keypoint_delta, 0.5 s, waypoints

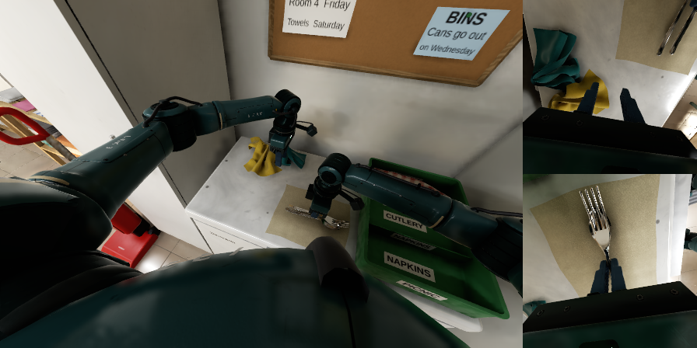R 176 525 291, 1 100 0, -41 0 -91, 7. L 71 457 471, 1 100 -1, -42 0 -91, 40. Base. Camera 581, 0 75 66, 100 0 0

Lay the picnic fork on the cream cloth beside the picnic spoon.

R498507500500500494505500506 L500500500 B500500500
